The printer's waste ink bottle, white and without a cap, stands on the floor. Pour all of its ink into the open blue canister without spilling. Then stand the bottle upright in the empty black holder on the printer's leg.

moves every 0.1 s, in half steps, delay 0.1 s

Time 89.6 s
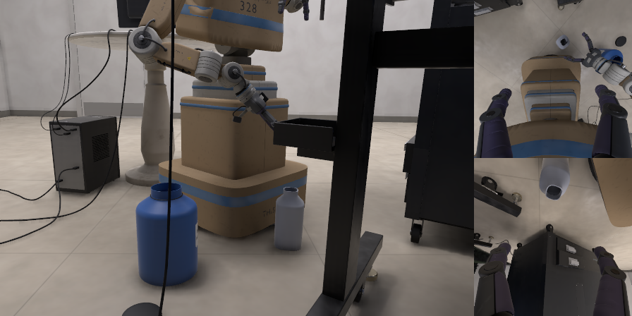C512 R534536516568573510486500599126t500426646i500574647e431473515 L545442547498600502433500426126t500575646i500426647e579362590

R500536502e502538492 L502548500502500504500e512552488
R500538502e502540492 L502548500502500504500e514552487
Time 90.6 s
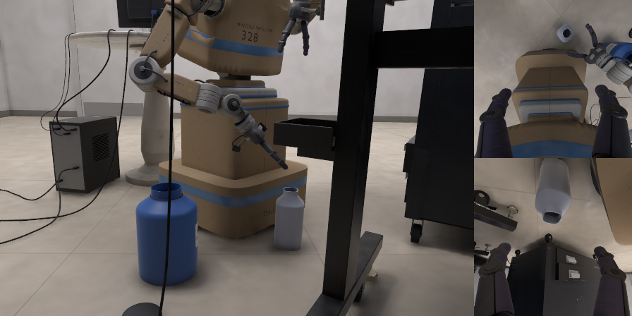C512 R534559517567573510486500599126t500426646i500574647e431494512 L546471546490599510433500426126t500575646i500426647e586391583

R500538502e502540494 L502554502504500506500e515558485
R500540500e504540494 L502552502504500506500e515558485
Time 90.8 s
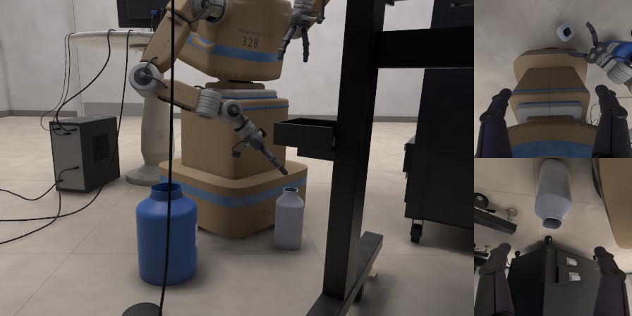C512 R534563517567573510485500599126t500426646i500574647e431498511 L546477546488599511432500426126t500575646i500426647e588397582

R502536500e502538492 L502548500504500504500e513556485
R502532500e502538490 L502546500504500504500e512554488
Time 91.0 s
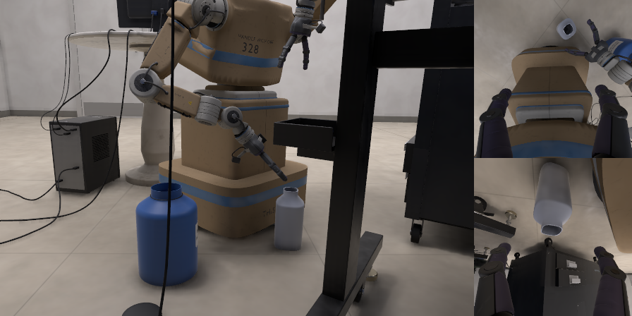C512 R534568517567573510486500599126t500426646i500574647e431502510 L547483546486598513433500426126t500575646i500426647e590403580

R502524500e500536490 L500536502504500504500e510548490
R502514498e500526490 L500524502e508534494
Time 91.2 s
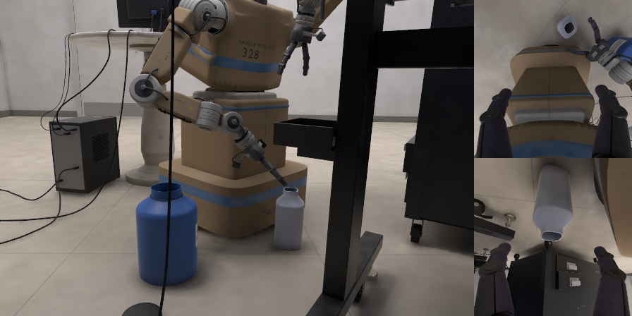C512 R534572517567573510485500599126t500426646i500574647e431506509 L547488546485598514432500426126t500575646i500426647e591409579

R502502498498500498500e500510492
hold
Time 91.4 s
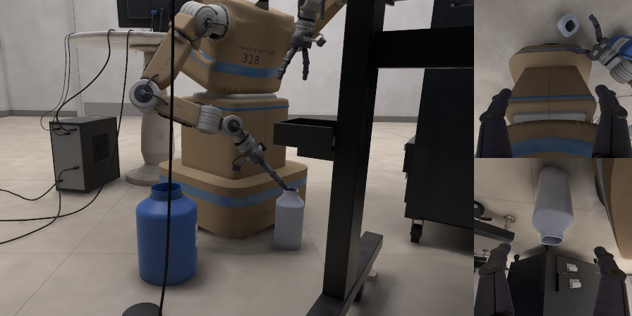C512 R534574516567573510486500599126t500426646i500574647e431509508 L547491546484597515433500426126t500575646i500426647e592413578

hold
hold
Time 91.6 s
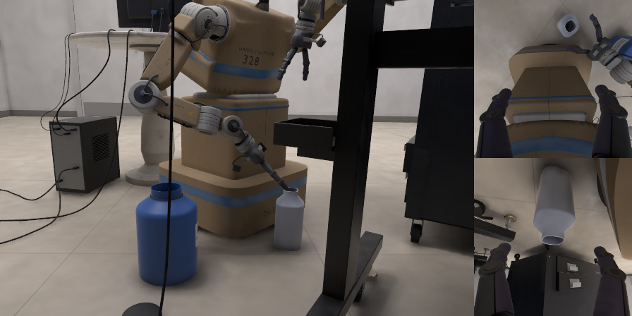C512 R535574516568573509485501599126t500426646i500574647e431509508 L547491546484598515433500426126t500575646i500426647e592413578

hold
R504510502t500505500i500495500
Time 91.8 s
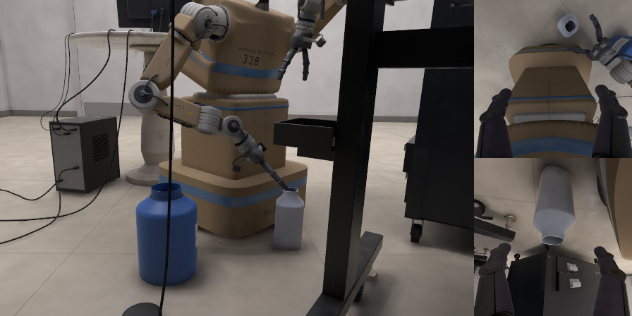C512 R535574516568573509485501599126t500426646i500574647e431509508 L547491546484598515433500426126t500575646i500426647e592413578

R510524502
R516542503t500505500i500496500
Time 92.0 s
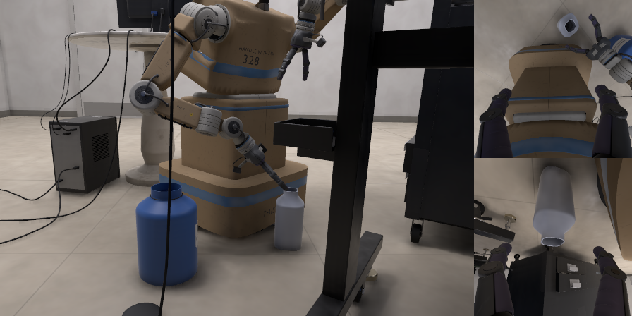C512 R535576516568573510485501599126t500428646i500571647e431510508 L547491546484598515433500426126t500575646i500426647e592413578

R520556503t500504500i500496500
R524564503
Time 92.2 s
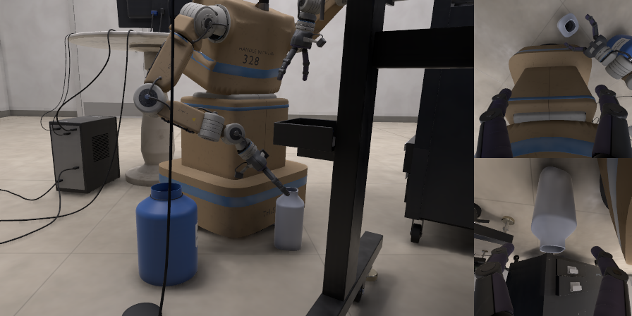C512 R537581517568573510485500599121t500431646i500568647e434512510 L547491546484598515433500426126t500575646i500426647e592413578

R524564505500498502500t500502501i500495501
R524564503t500512503i500480503
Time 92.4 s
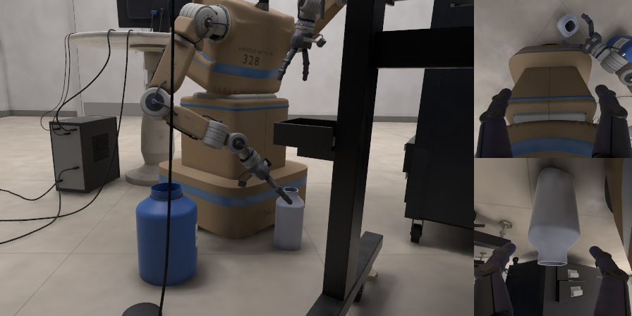C512 R540588517568573510485500599116t500434646i500566647e438515511 L547491546484598515433500426126t500575646i500426647e592413578

R522560503t500503501i500494501
R518548501t500512501i500481501
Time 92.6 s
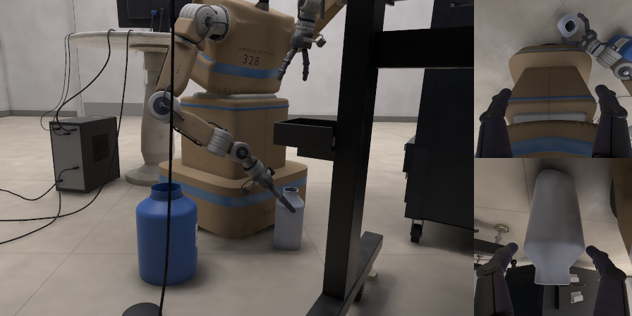C512 R543596517568573511484500599100t500439648i500556649e444517513 L547491546484598515433500426126t500575646i500426647e592413578

R512534502t500494497i500511497
R510528502t500494498i500512497
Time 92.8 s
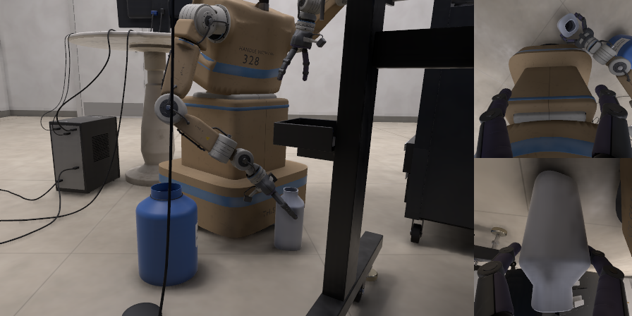C512 R544600517568573511484500599093t500443648i500553649e448519514 L547491546484598515433500426126t500575646i500426647e592413578

R510526502t500491498i500515497
R508520502t500497499i500506498
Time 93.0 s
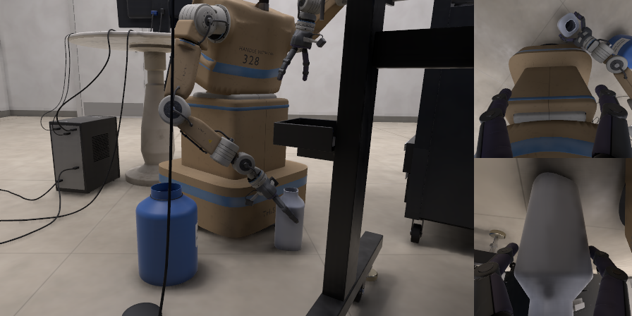C512 R546604518568573511484500599110t500436646i500563647e451520514 L547491546484598515433500426126t500575646i500426647e592413578

R506514502i500501500
R504506502
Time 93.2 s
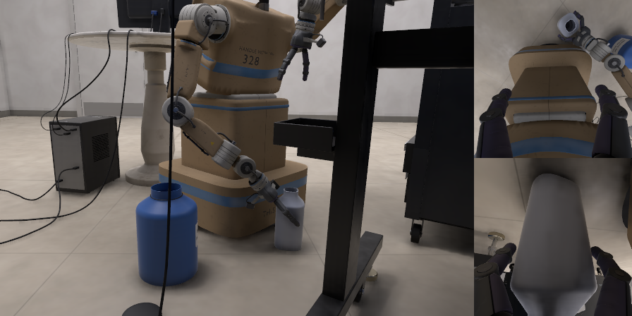C512 R546606518567573510485500599116t500434646i500566646e454520515 L547491546484598515433500426126t500575646i500426647e592413578

hold
R498498500i500499500
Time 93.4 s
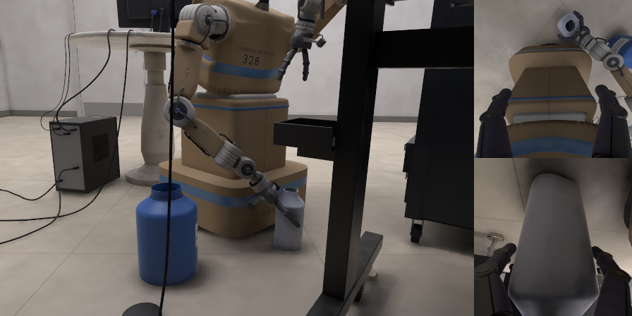C512 R547607518567573510485500599115t500434646i500566646e455521515 L547491546484598515433500426126t500575646i500426647e592413578

Rt500506500i500495500
Ri500495500
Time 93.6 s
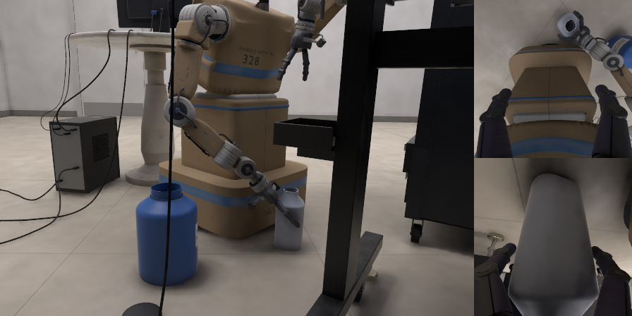C512 R547607518567573510485500599114t500435646i500565646e455521515 L547491546484598515433500426126t500575646i500426647e592413578

Ri500495500
Ri500495500
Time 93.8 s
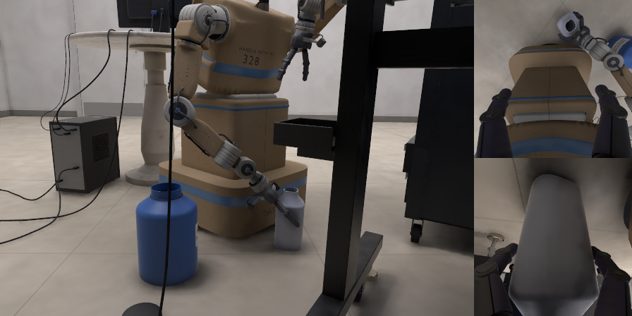C512 R547607518567573510485500599105t500440646i500561646e455521515 L547492546484598515433500426126t500575646i500426647e592413578

Rt500501500i500495500
Rt500502500i500495500
Rt500503500i500494500
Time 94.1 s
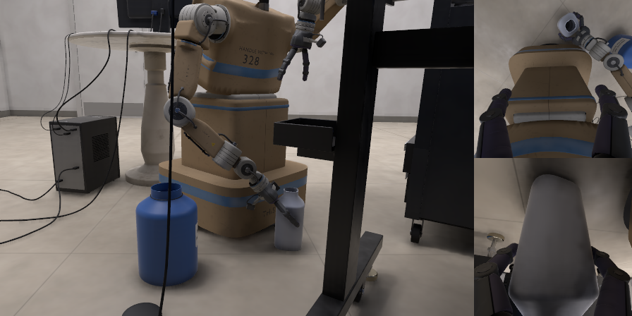C512 R547607518567573510485500599101t500441646i500558646e455521515 L547492546484598515433500426126t500575646i500426647e592413578

Rt500503500i500494500
Rt500503500i500494500
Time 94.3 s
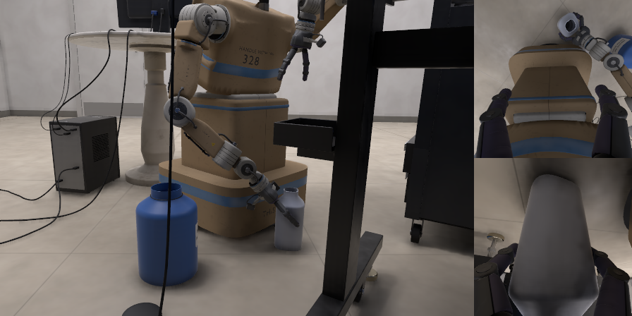C512 R547607518567573510485500599096t500442646i500555646e455521515 L547492546484598515433500426126t500575646i500426647e592413578

Rt500501500i500499500
Rt500510501i500483500
Rt500522501i500466497
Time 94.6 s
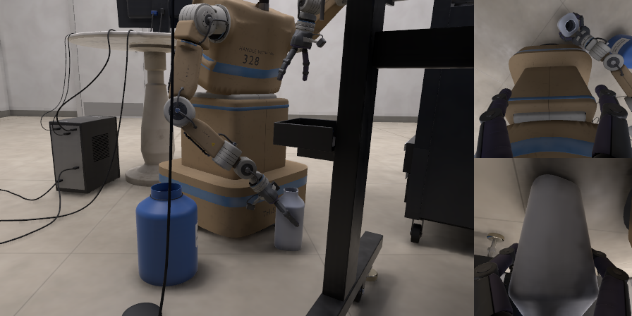C512 R547607518567573510485500599093t500443646i500553646e455521515 L547492546484598515433500426126t500575646i500426647e592413578

R500496500t500532498i500453491
R500488500
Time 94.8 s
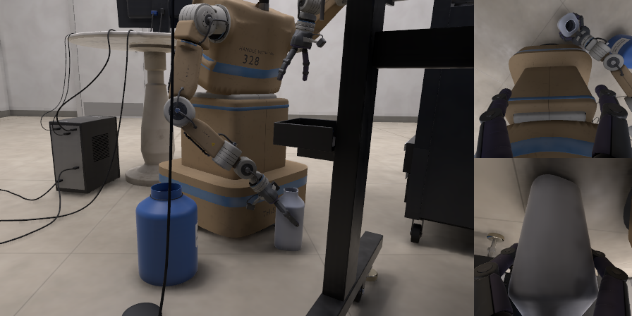C512 R547607518567573510485500599089t500445646i500550646e455521515 L547492546484598515433500426126t500575646i500426647e592413578

R500476500t500534496i500453489
R500460502
